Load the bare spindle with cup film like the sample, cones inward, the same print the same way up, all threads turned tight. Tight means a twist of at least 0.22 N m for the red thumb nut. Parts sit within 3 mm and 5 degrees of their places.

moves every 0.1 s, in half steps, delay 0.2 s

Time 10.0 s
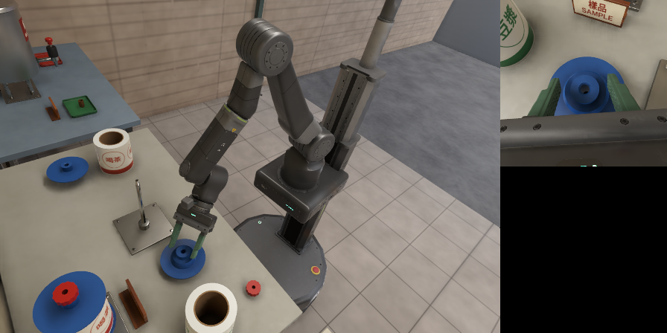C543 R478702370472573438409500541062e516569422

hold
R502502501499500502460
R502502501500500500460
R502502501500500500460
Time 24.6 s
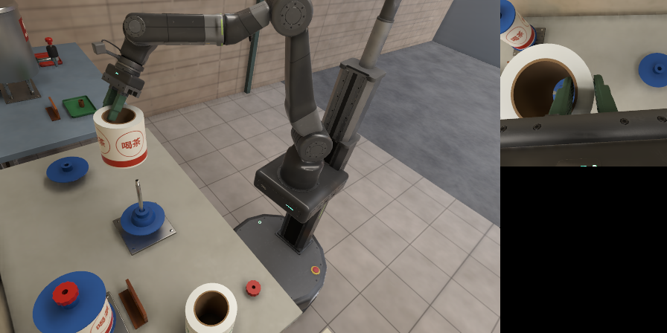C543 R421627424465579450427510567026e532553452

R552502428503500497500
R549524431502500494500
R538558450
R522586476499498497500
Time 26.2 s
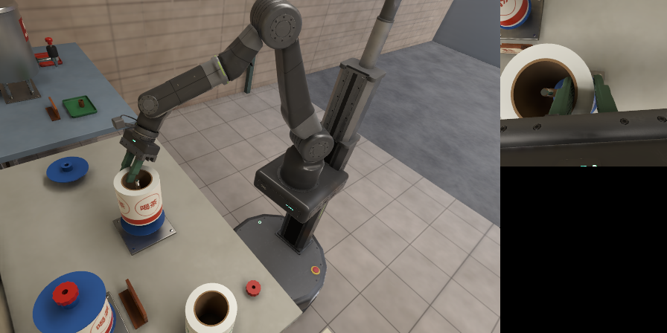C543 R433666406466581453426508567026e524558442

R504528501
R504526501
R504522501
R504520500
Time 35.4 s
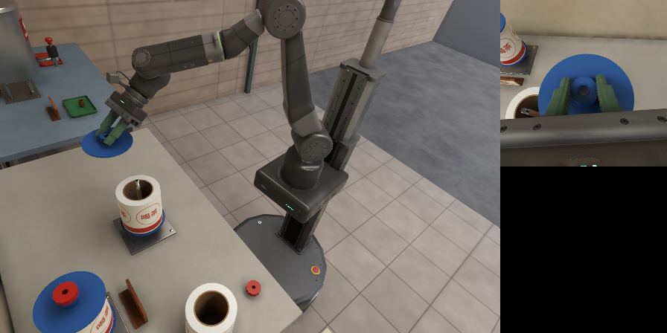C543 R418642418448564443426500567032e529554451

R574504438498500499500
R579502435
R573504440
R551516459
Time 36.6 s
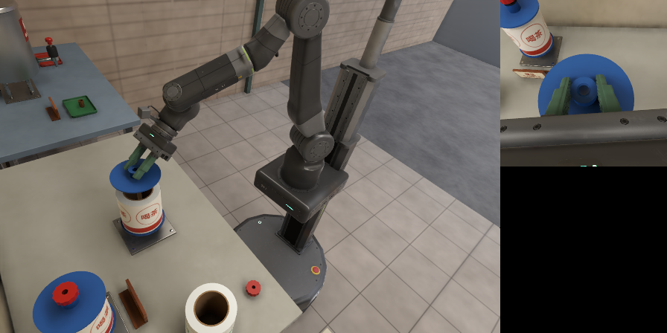C543 R441653398448564443426501567033e538551445

R502542501
R502524501
R502512501500500500522
hold
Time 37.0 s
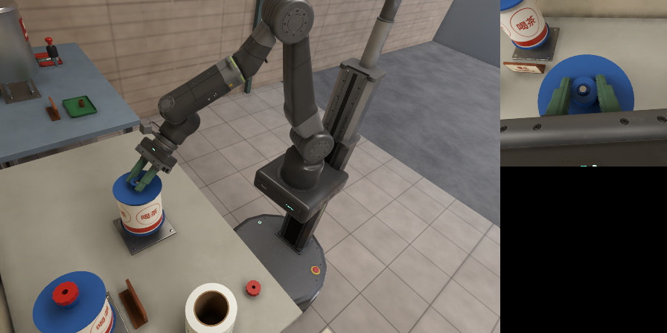C543 R441666398449564443426501567032e529555444

hold
hold
hold
hold
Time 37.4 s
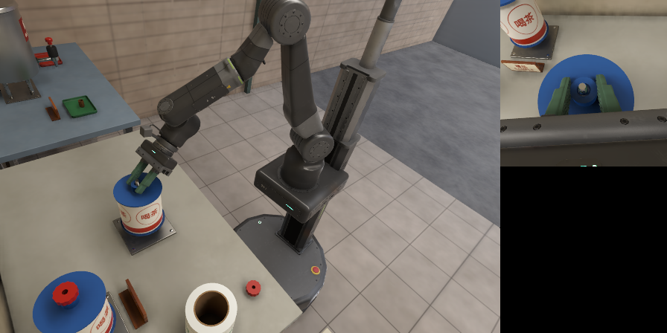C543 R441666398448564443426501568045e529555443

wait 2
R516490514
R532476529
R555466531504496500500
R570464519510490497505
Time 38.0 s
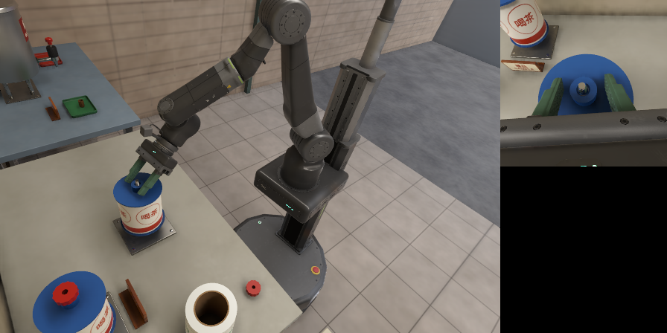C543 R442666399449564443426501567054e530555444

R578474490516482497500
R580488461521478495508
R580496446524476494500
R580496444524474494504
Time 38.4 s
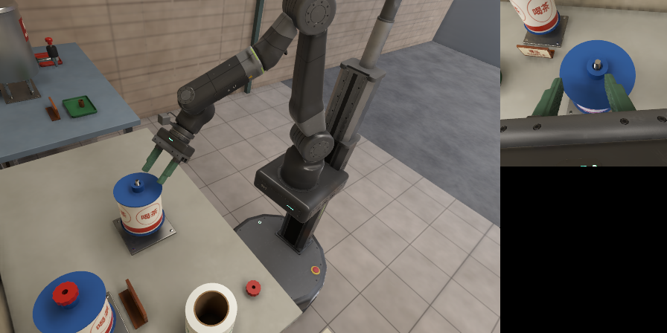C543 R455658402454568444421498562054e544549447

R580498446524474494500
R579500448524474494500
R576504449523474496500
R578512450523476496504
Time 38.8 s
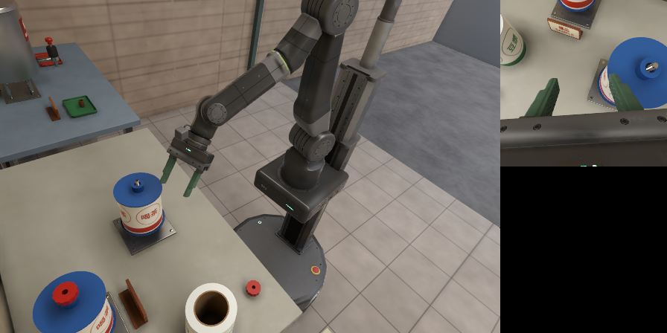C543 R472657391467580449411492545066e555547445

R579524448524476494500
R578534450524474494500
R574546450523474496500
R573556452521476495500
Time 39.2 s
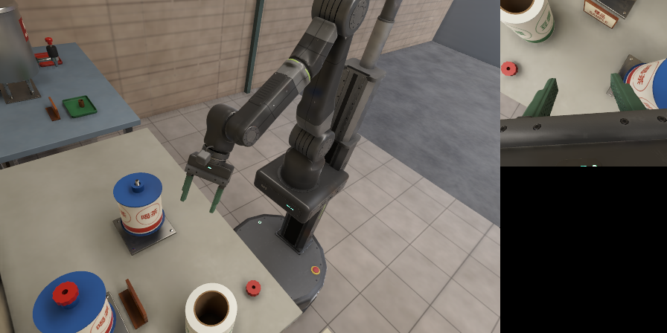C543 R489660379479589460404489526070e560546441

R570564455519478494500
R566568458519478494500
R565570458519478494500
R563570457519480494500
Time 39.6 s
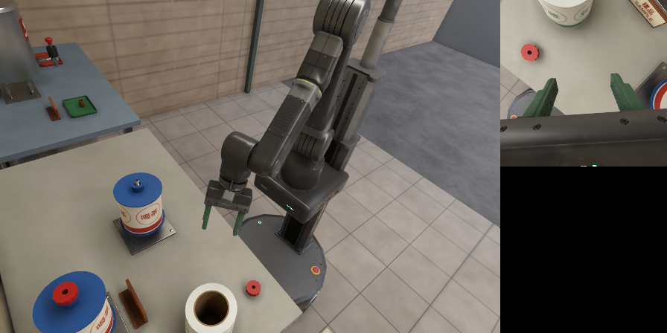C543 R505671369488595472401490506070e558549430

R564570460519480494500
R563570462519480494500
R561568463517480495500
R557564466517480495500
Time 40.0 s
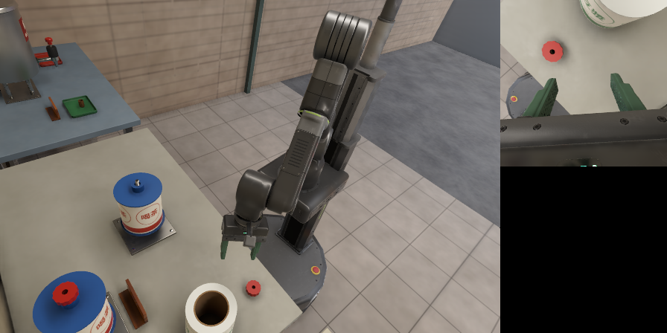C543 R519686359495599486401494489070e557556412

R546550472512484496500
R531534479508490496500
R515518493
R504506500500498500500
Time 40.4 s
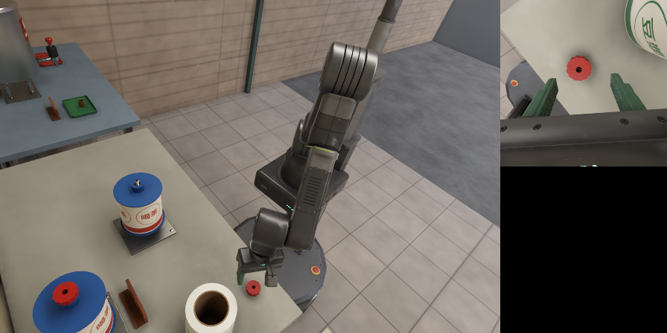C543 R531700351500600499403499474070e559566395

hold
R499500502500500500500
R499500502
hold
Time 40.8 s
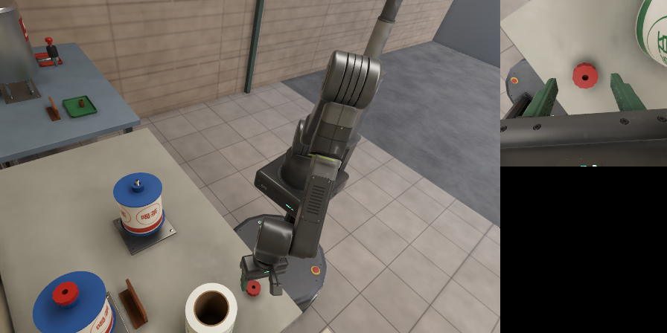C543 R533701350500600500404500473070e560566394

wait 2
R499500504
hold
R499500504
hold
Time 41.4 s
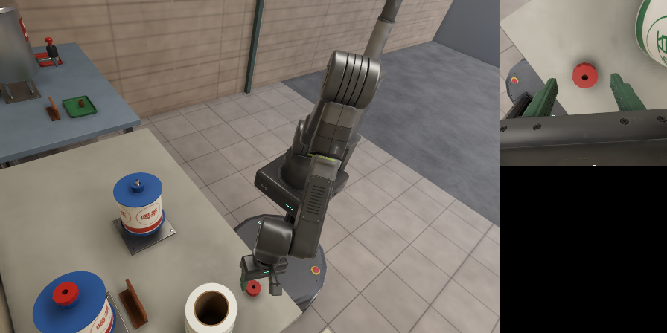C543 R532701350500600500404500473070e560566394

hold
R499502502
R499506504500504500497
R498514506500512500500
R499522508500518500500
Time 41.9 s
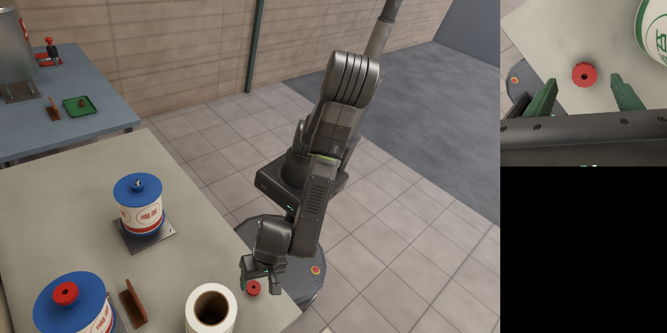C543 R532701351500600500404500473070e559566394

R498528510500524500495
R498534510500526500492
R497540509500520500500
R498540506500512500500
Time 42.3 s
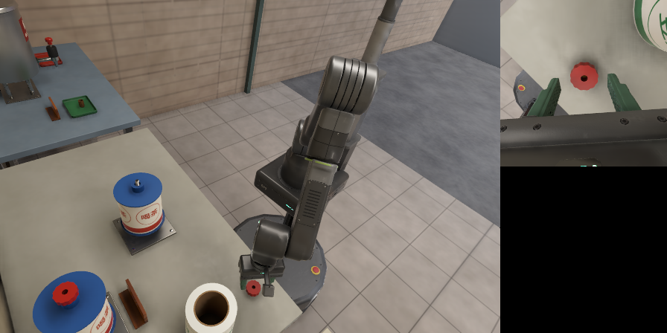C543 R532706352500600500401500488059e558568392

R500536504500506500500
R501524503
R501512503
hold
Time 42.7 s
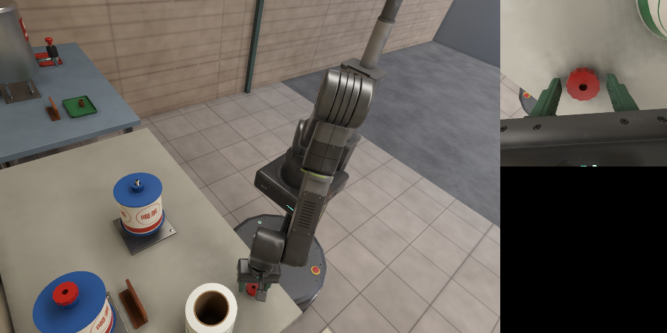C543 R531714353500600501400500496059e557573386

hold
R499500502498500499460
R499500502498500499460
R499500502500500500460
hold
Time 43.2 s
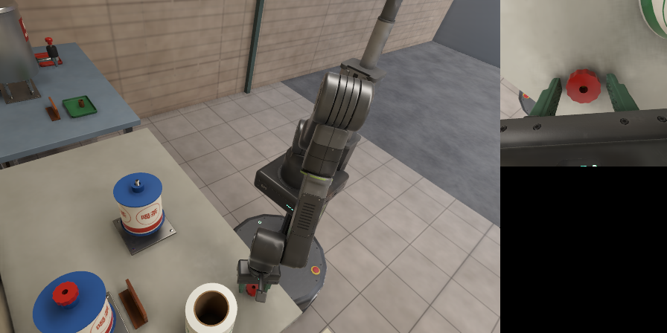C543 R531715353500600500400500496059e556574385

hold
hold
R501502503500500500460
R501502503500500500490
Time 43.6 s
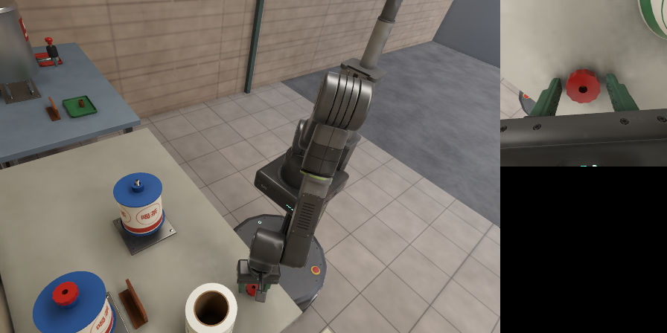C543 R531715353500600500400500496043e556574385

R501502503500500500490
R499502502500500500490
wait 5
R499478504
R494454504499496502500
R480436514499488502500
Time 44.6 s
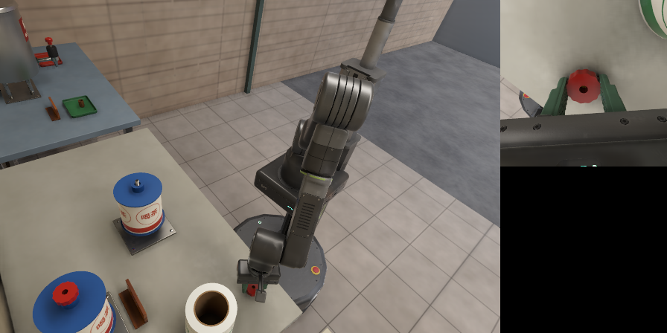C543 R531715353501600501400501496040e556573387

R466432524500478500500
R453444530501470498500
R446460531500466500500
R443468532500466500500
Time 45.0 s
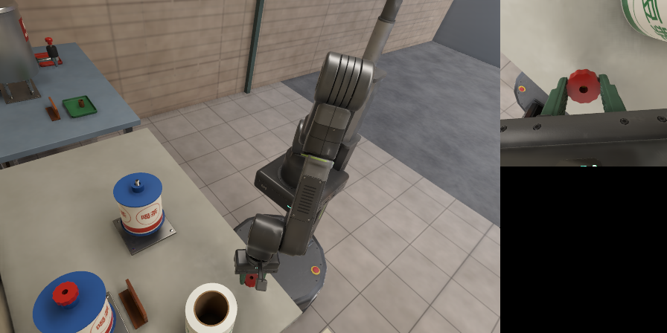C543 R526701356500600500401500484040e555565398

R443470532500466500500
R443470532500466500500
R443470532500464500500
R444468530499464502500
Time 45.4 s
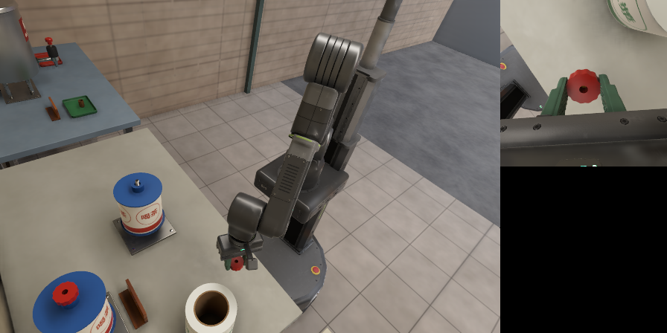C543 R515694362500600500407500463040e551562403

R445468533499464502500
R445468533500466500500
R443468532500466500500
R443470532502464501500
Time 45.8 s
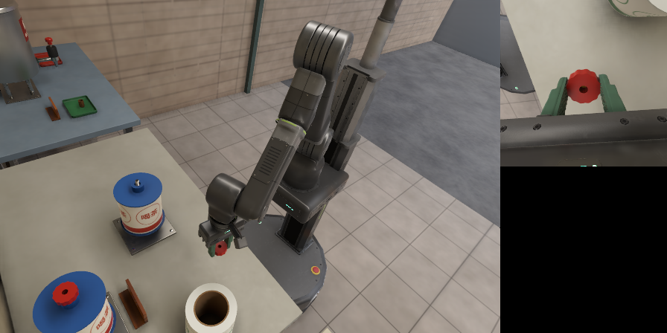C543 R503687368500600500421500439040e546559410

R443470532502464501500
R444468530500466500500
R446468531499466502500
R445468533499464502500
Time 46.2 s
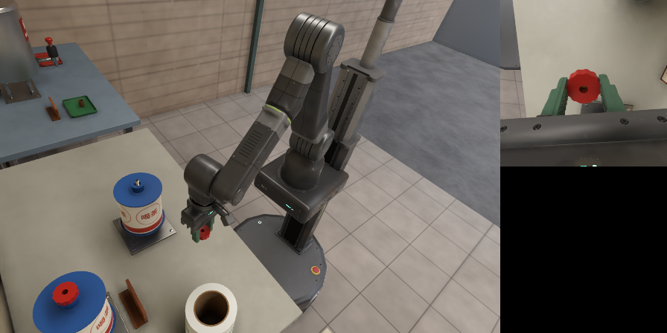C543 R490680375501600500439500420040e542558416

R445468533500464500500
R444470530500466500500
R444470530500466500500
R445470533502464501500
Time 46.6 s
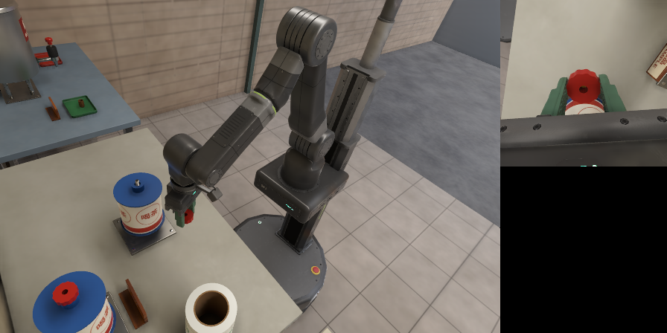C543 R476672383500600500465500406040e538557422

R445470533502464501500
R446468531499464502500
R446468531499466502500
R446468531500466500500
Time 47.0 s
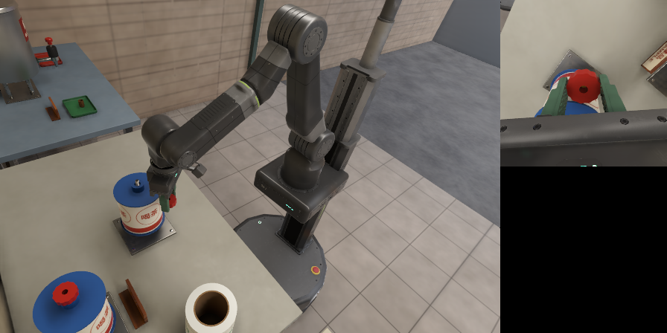C543 R465666389500600500488500401040e534558424

R444470530500466500500
R446470531500466500500
R450474531500468500500
R459494523499478502500
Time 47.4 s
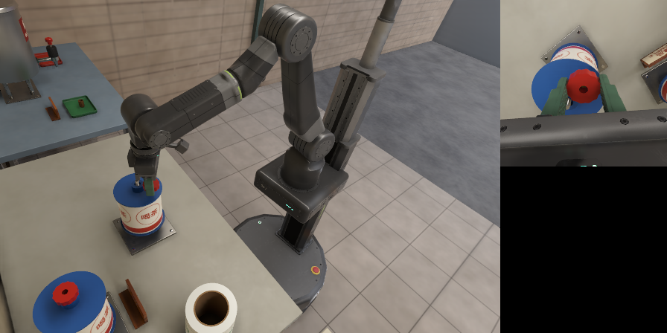C543 R453659395500600500514500401040e529559427

R470514517501488503500
R486514510502494501500
hold
hold
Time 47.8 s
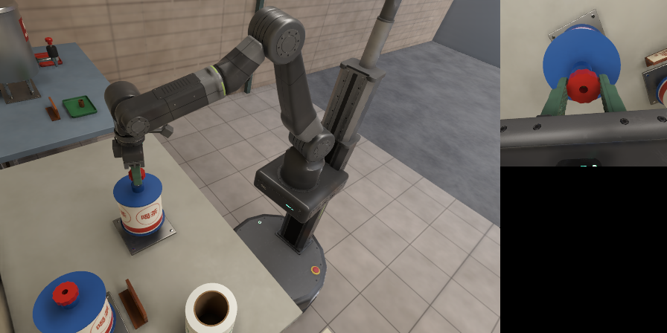C543 R443658401500600500532500405040e523562428

hold
R503502499
hold
R503502499
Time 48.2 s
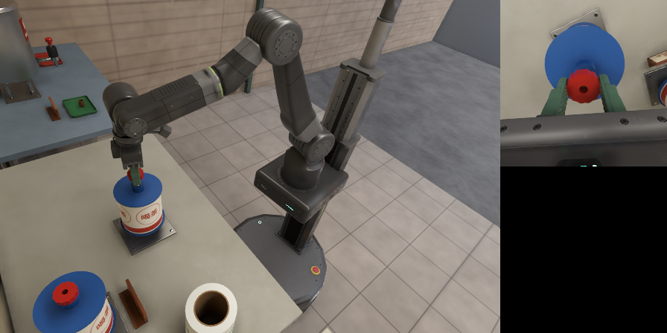C543 R443658401500600500532500405040e523562428

R505502498
hold
hold
hold
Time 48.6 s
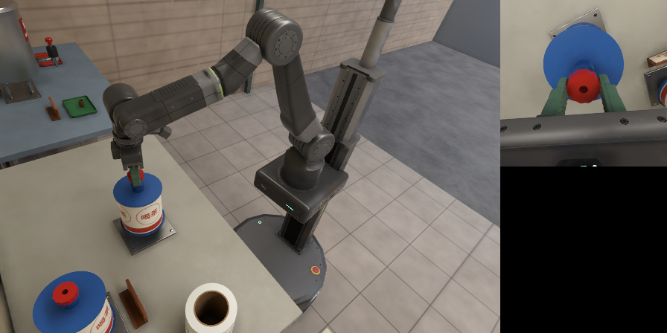C543 R443658400500600500532500405040e523562428

R504508501
R504514501
R504518501
R504518501
hold
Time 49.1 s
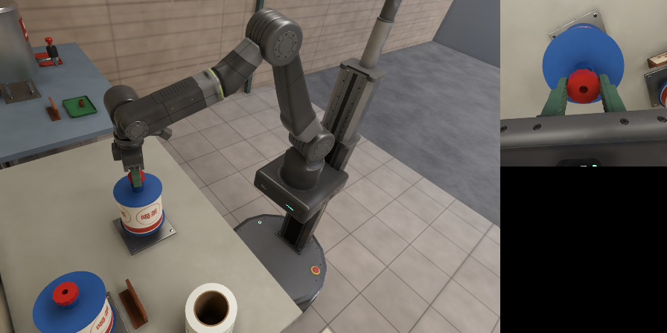C543 R443660400500600500532500405040e523562428

hold
R502500501
hold
hold
hold
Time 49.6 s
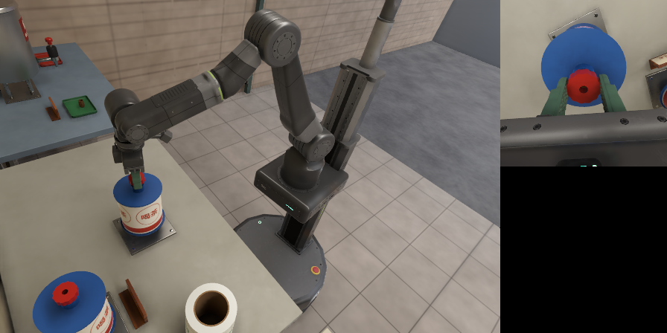C543 R443662401500600500532500405040e522563427

R503502499500544500500
R504504500498586499500
R504504500498602499500
R504504500500604500500
R504504500500604500500
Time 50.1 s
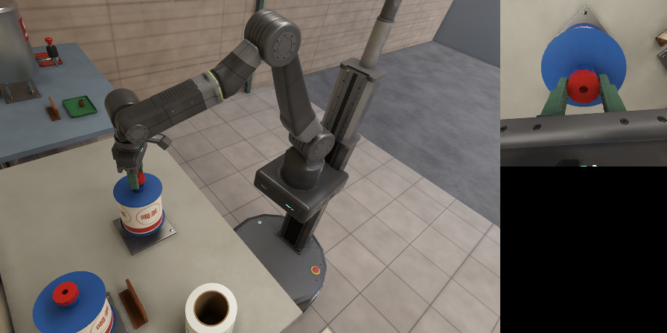C543 R443662400500600500492500400040e522563427

R504504500500604500500
R504504501500604500500
R504504501500604500500
R504504501500606500500
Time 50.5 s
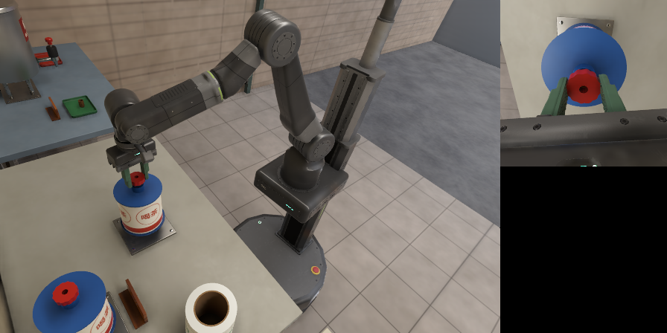C543 R443662400500600500418500442040e522563427

R504504500500606500500
R504504500500604500500
R504504500500604500500
R504504500500604500500
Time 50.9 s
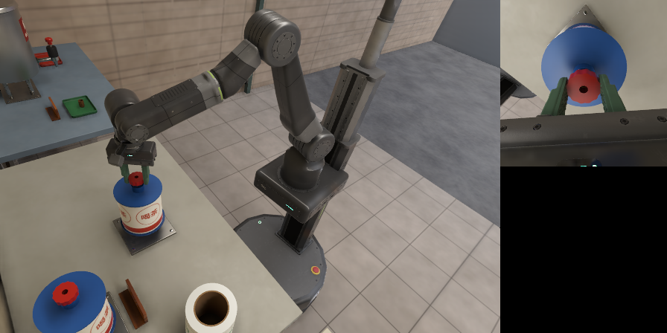C543 R443662400500600500400500507040e522563427

R504504500500596500512
R504504500500562500500
hold
hold
